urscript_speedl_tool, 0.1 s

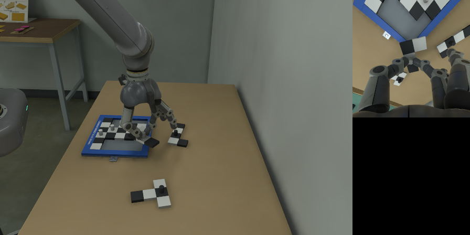R -89 481 731, 4 100 3, 79 -5 61, 7, tips 0 -18 175, 30 96 176, 0 13 177, -30 95 176. Base. Camera 588, 1 51 86, 100 -3 0

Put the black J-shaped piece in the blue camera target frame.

speedl(in_tool([0.157, -0.053, 0.014, 0.02, 0.07, -1.36]), a=5)
rq_move(255)
set_thumb([0.000, 0.000, 0.000])
set_index([0.000, 0.000, 0.000])
set_middle([0.000, 0.000, 0.000])
set_ring([0.000, 0.000, 0.000])
set_base([0.000, 0.000, 0.00])
